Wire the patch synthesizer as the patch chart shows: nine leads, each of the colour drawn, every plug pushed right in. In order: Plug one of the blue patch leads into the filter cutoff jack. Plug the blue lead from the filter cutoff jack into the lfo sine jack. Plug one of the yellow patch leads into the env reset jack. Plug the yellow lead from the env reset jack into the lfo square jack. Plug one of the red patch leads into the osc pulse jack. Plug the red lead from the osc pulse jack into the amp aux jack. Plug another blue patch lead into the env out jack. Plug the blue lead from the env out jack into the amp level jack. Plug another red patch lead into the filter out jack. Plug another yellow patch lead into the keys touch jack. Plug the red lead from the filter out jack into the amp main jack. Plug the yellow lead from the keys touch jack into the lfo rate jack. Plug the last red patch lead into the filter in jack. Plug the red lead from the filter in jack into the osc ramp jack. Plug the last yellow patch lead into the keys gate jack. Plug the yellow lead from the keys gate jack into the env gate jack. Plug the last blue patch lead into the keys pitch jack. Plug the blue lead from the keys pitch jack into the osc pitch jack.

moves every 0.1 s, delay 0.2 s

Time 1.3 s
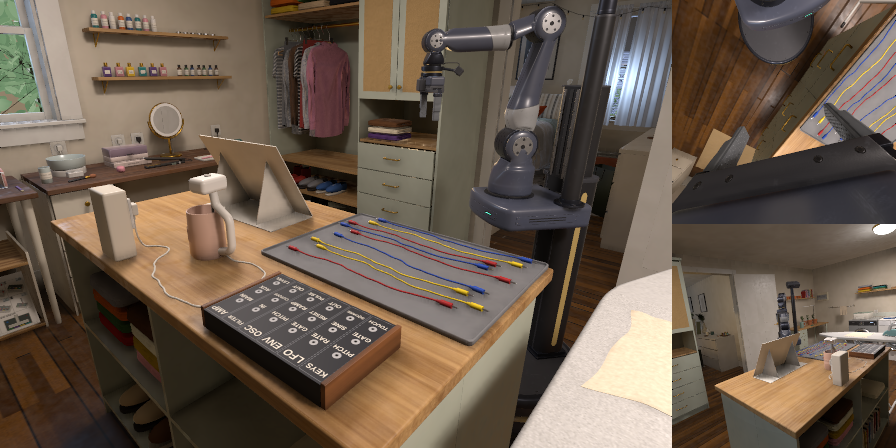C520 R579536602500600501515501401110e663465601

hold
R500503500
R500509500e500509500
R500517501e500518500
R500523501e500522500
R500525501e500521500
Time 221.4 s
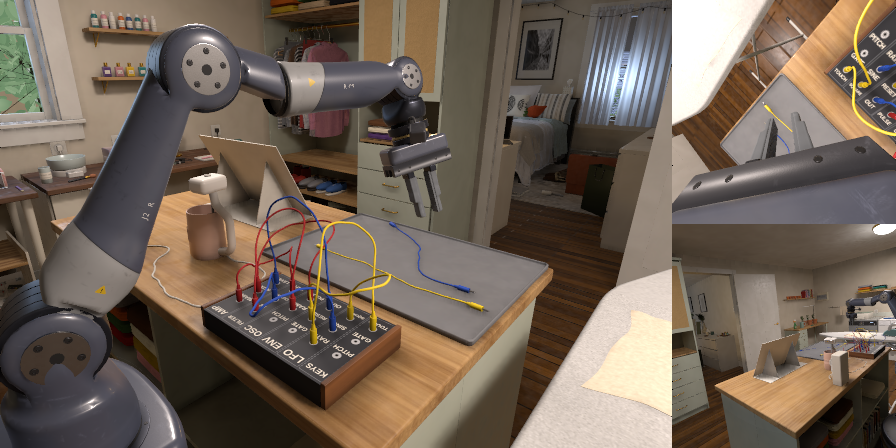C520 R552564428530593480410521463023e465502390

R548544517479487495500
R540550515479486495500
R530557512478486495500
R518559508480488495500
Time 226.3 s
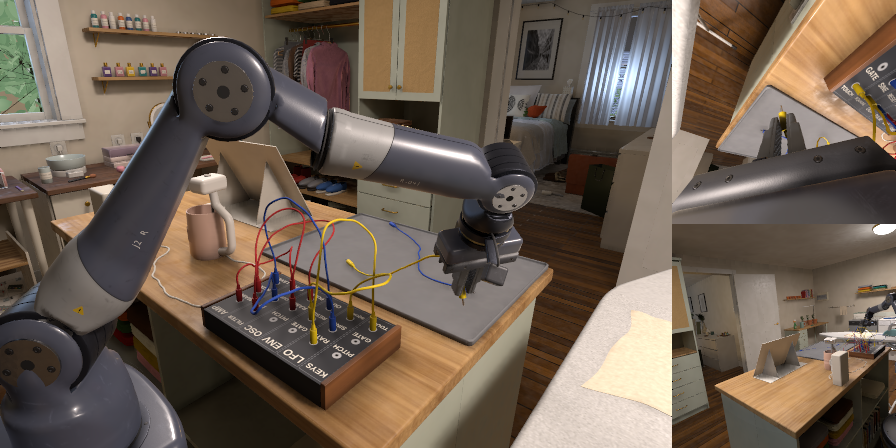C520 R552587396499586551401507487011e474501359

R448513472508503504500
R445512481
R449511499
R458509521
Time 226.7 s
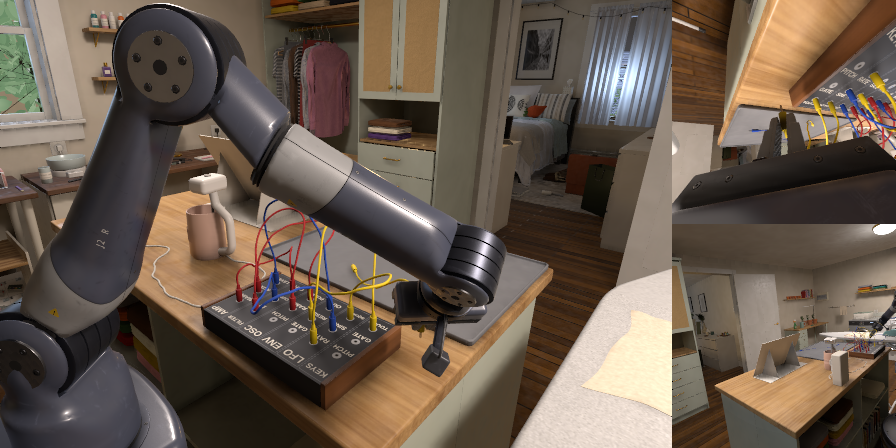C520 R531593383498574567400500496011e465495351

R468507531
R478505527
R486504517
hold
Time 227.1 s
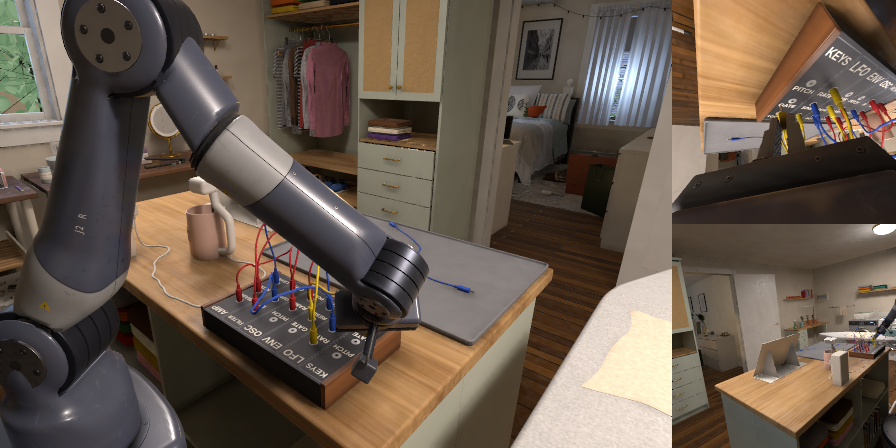C520 R514596392497575567400500496011e457491355

hold
hold
hold
hold
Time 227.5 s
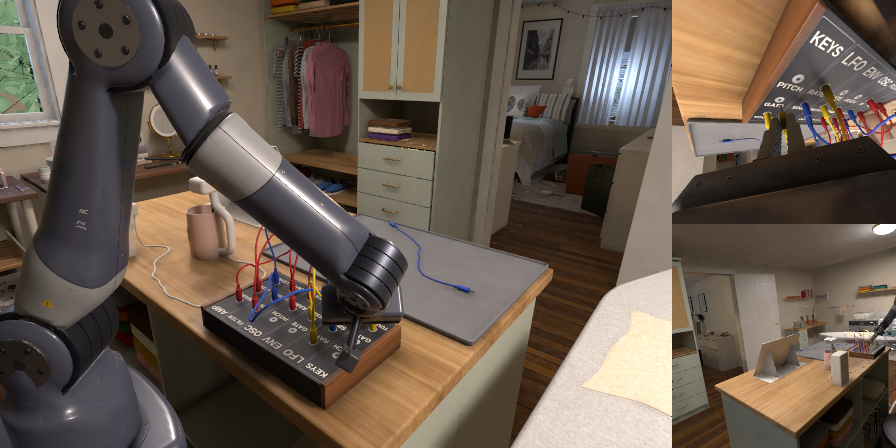C520 R512597395497575567400500496011e457490356

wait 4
R500500501
hold
hold
hold
R499501501
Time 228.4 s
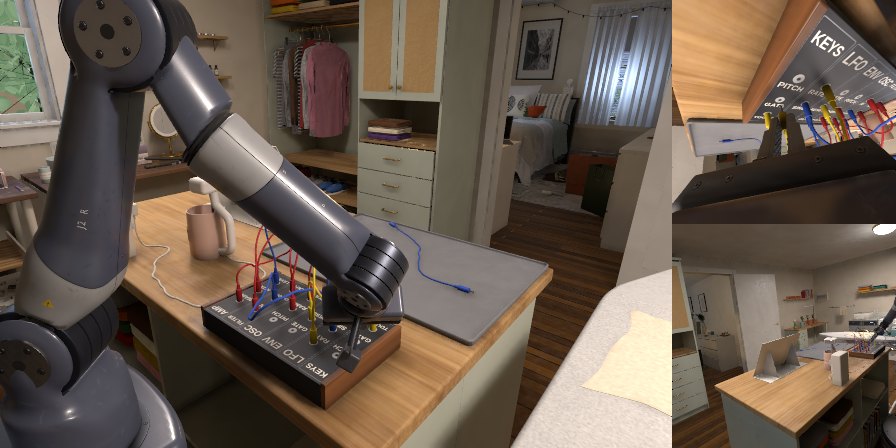C520 R512597395497575567400500496011e457490356

R499503501
R500505501500500501500
R500506501
R500505501
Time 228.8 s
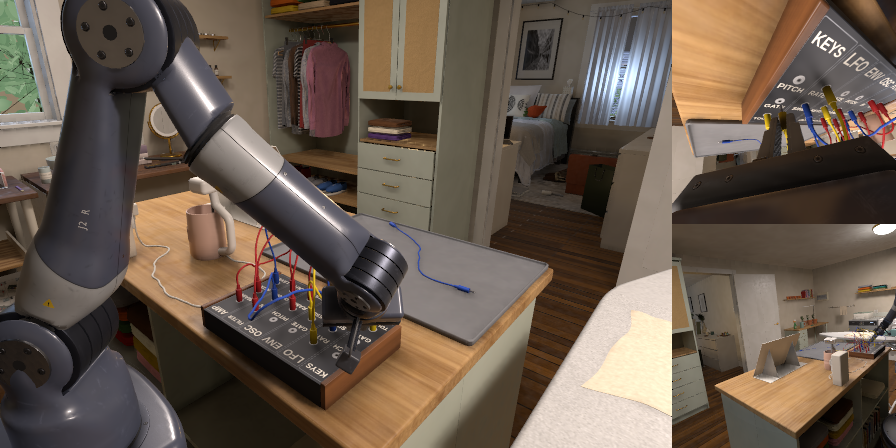C520 R512599395496575567400499496011e458491356

R499504500499500500500
R499506500
R499507500
R500506501
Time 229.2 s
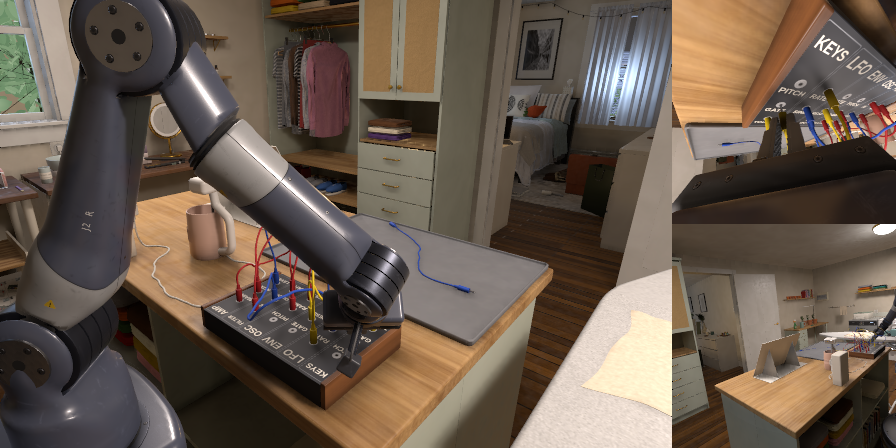C520 R512600395496575566400499496011e459492356

R500507501
R499507501
R499509500499500501500
R499511501
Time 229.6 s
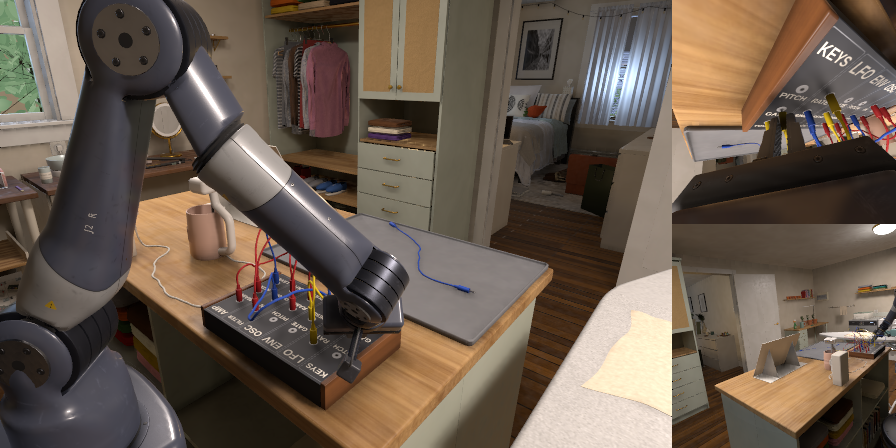C520 R512602395496574567400499495011e460492356

R499511501
R500498501500500500500
hold
hold
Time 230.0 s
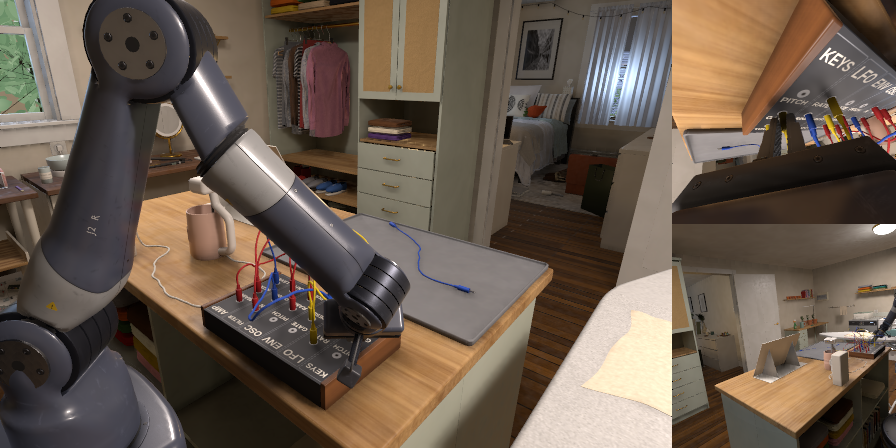C520 R512603395495574567400498495011e461493356

R500497500
hold
hold
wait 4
R500498500
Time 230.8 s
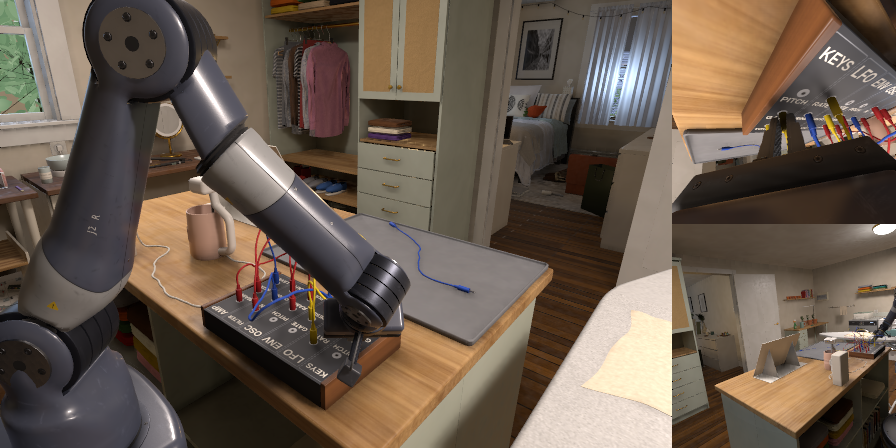C520 R512603395495575567400498495011e461493356

R500499500
R500501500
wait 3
R500499500
hold
hold
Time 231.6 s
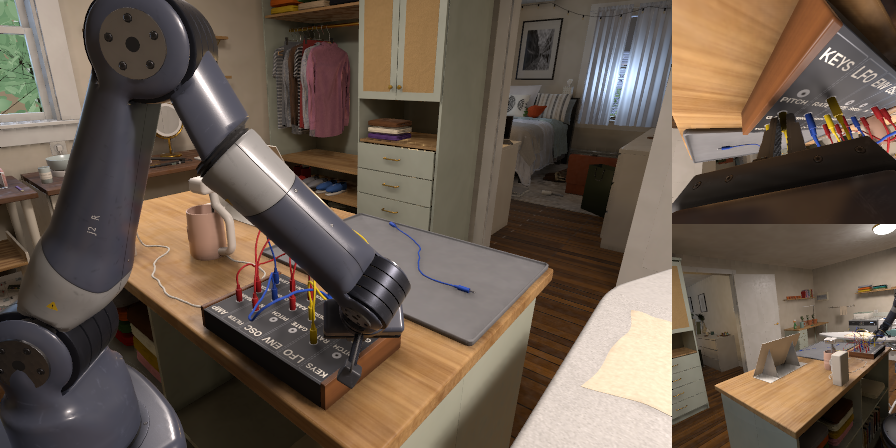C520 R512603395495574567400498495011e462493356

hold
hold
R500499500500500500512
R500498500
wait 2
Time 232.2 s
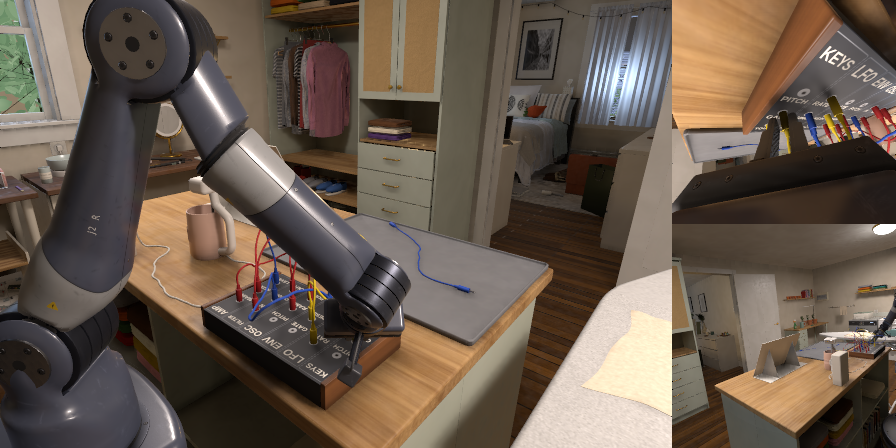C520 R512603395495574567400498495023e461493356

R500494495
R501482485501500500500
R501469474
R501459467
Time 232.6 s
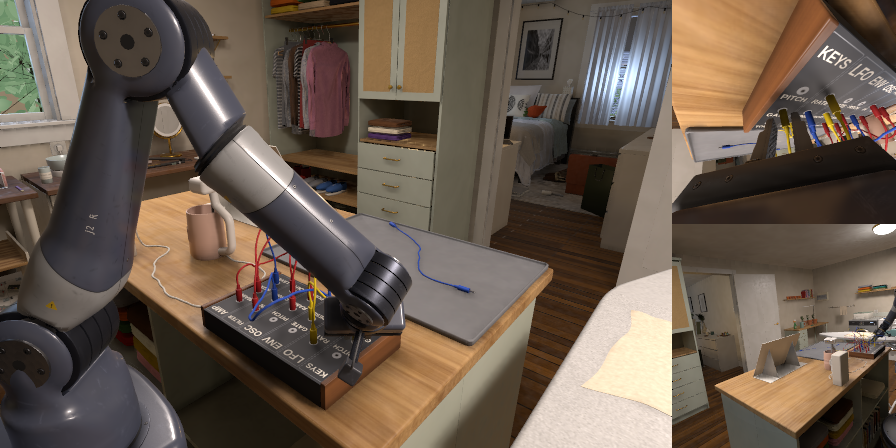C520 R512599392495574567400498495023e459492355

R501450468500501501500
R500444473499503503500
R499440481499508508500
R499439492499515516500
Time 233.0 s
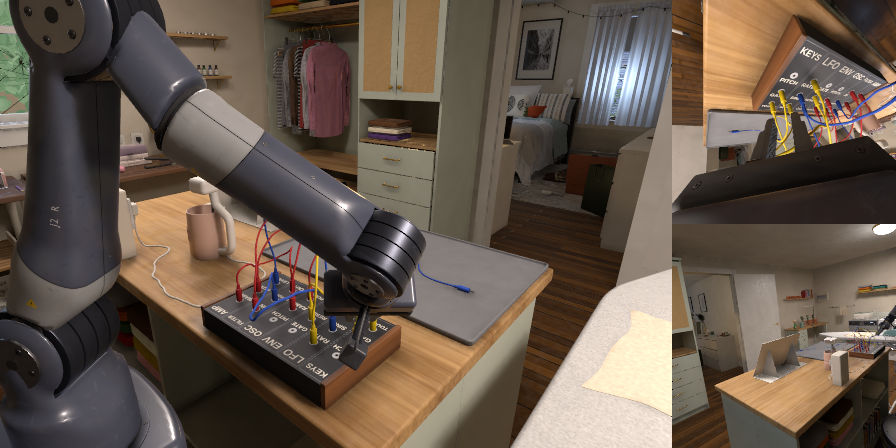C520 R513578379496574567400496498023e446486351

R500444508498521523500
R502452524498523525500
R505463540498524525500
R508472552499524525500
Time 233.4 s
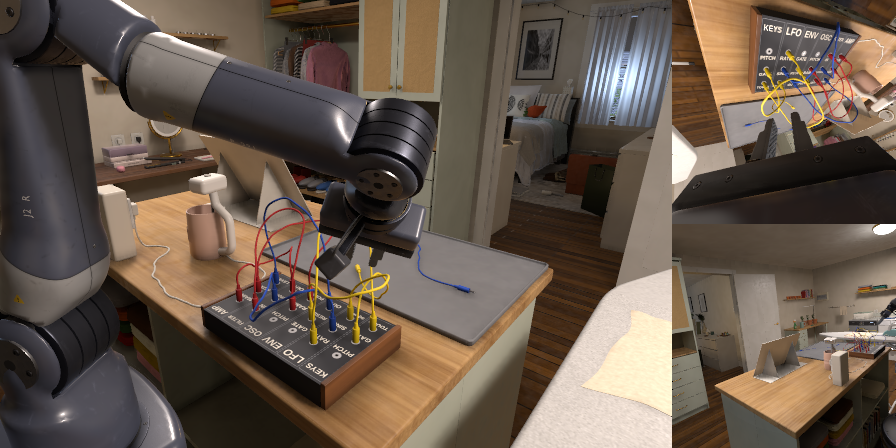C520 R513555381494574567409469526023e437484353

R509477559499523524500
R509479560499522524500
R510480561499523523500
R511480562499523523500
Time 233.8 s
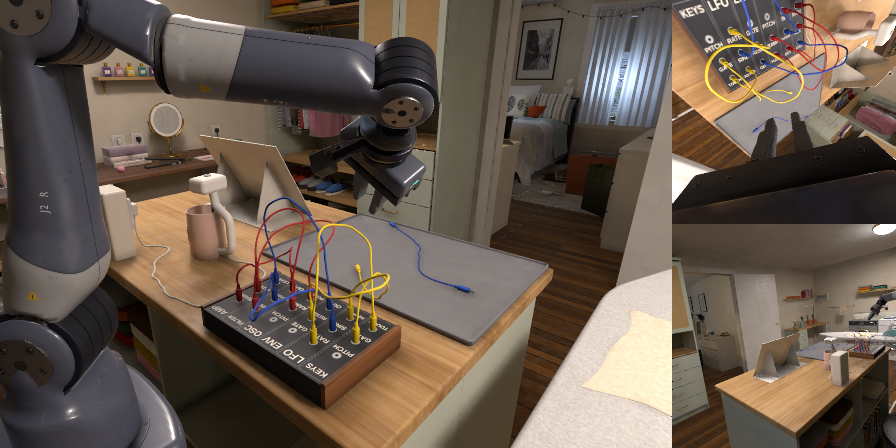C520 R517544405490573567440442555023e440484358

R509483562499524524500
R508491563498525526500
R505505561498526526500
R501523557499526526500
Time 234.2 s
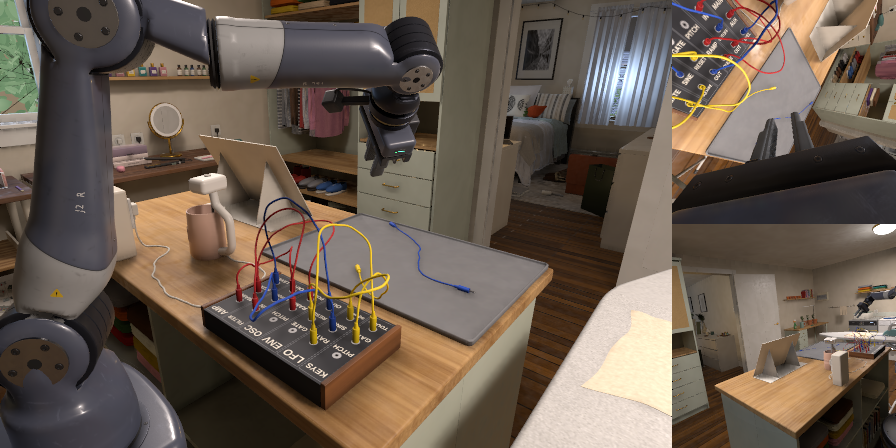C520 R521537432489572569487430571023e447487366

R496536551499526526500
R494544545499525525500
R493548543499524524500
R493550542498524524500
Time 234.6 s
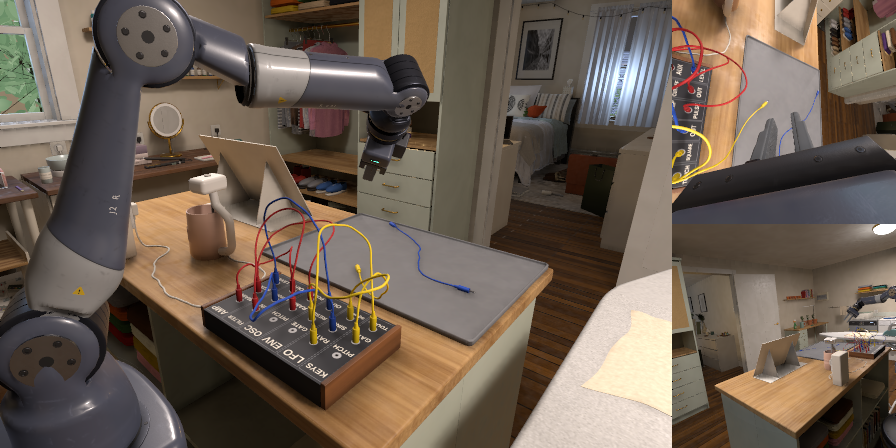C520 R520551455488569571540438567023e453491375

R493551541498524524500
R494551539498524524500
R496554533498524524500
R498559526498525525500
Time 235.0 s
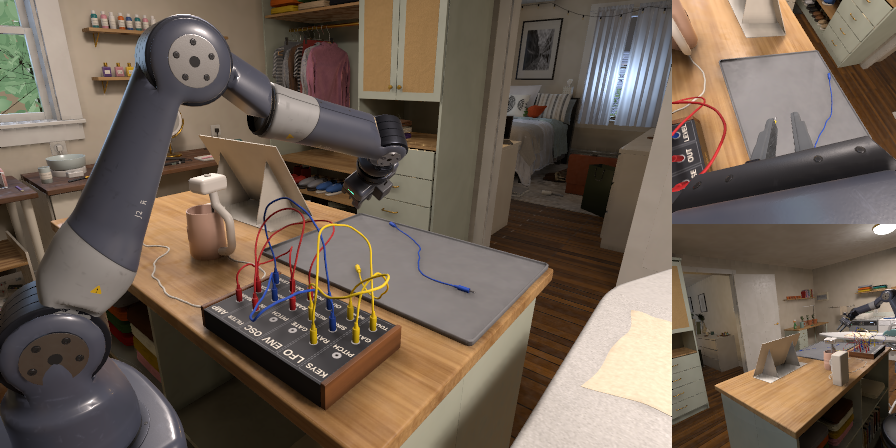C520 R518572472489568573579462547023e460497386

R500561516498524523500
R501559507499520520500
R501550502499514514500
R501537500499507507500
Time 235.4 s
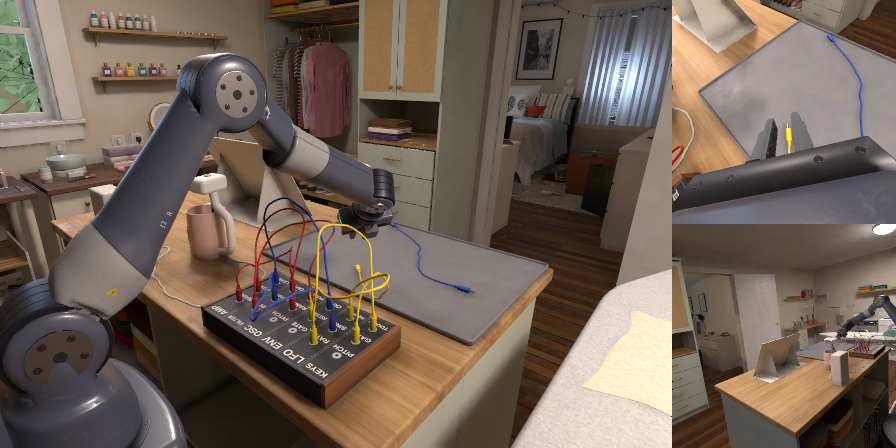C520 R517598481491566574598494517023e468508395

R500522499
R499509498
hold
hold
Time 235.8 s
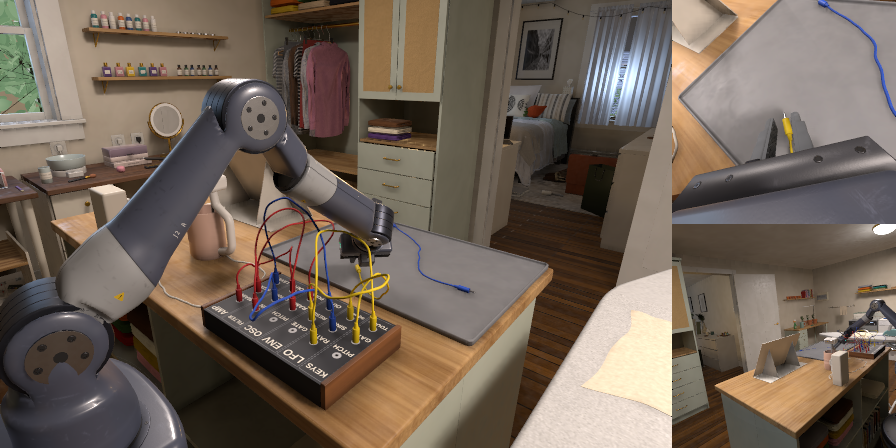C520 R517609481492566574599500511023e472513398

hold
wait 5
R500506499
R500513500
R500513500
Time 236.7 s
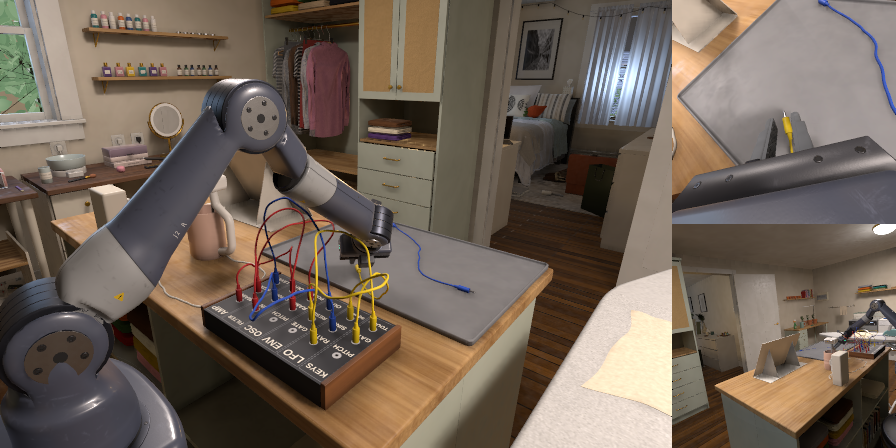C520 R517610481492567574599500511023e472513399

R500508500
R499506499
R499504499
R499502499
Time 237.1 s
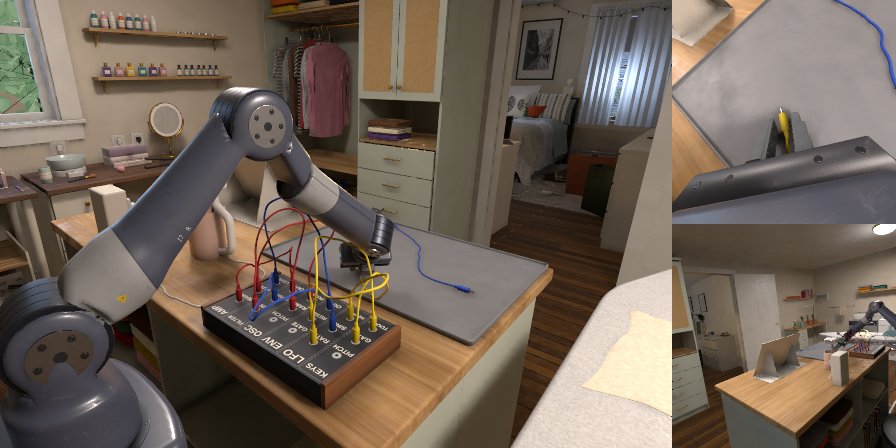C520 R517614481492567574599500511023e474516400

R500501499
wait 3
R499501499499499500477
hold
R499501499500500500500
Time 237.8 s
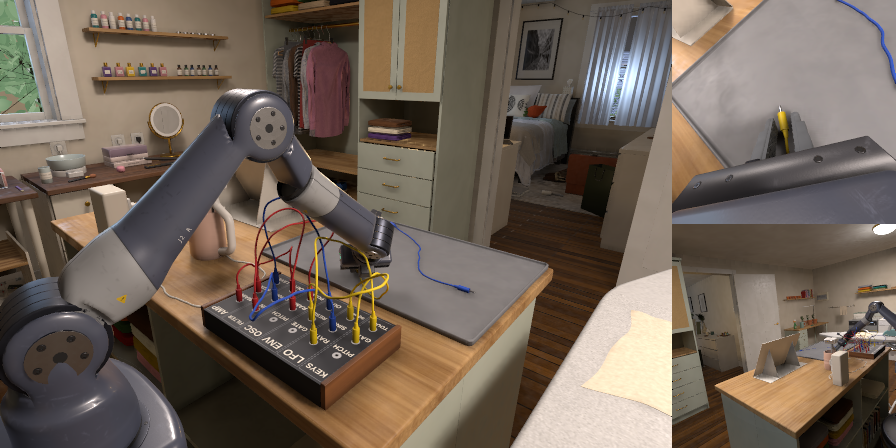C520 R517615481492566574599500511023e474516400

hold
hold
hold
R498493497499499499500
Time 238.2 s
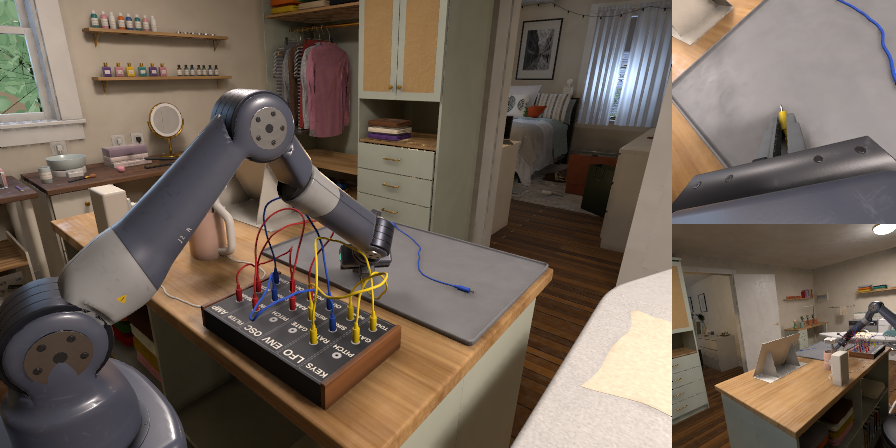C520 R518615481492566574599499511011e474516400

R497478494499498498500
R497460487499492492500
R498449479498483482500
R501447470497477476500
